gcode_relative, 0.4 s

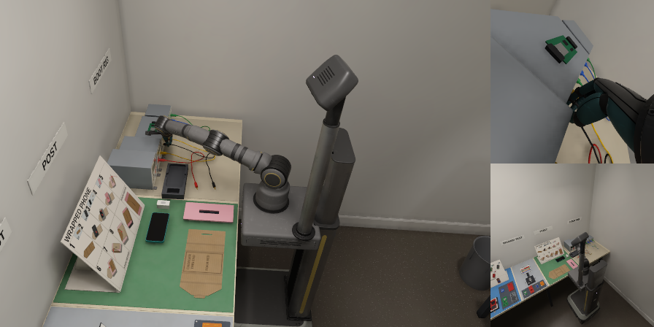R 545 -388 54, -2 0 -100, -6 -100 0, 5, tips 11 30 104, 21 48 106, 4 47 105. Base. Camera 242 1213 1314, -4 -76 -65, -100 -2 8

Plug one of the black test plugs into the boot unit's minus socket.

G91 G1 X8.3 Y2.3 Z0.3 A0.0 B0.3 C-0.2 S0.0
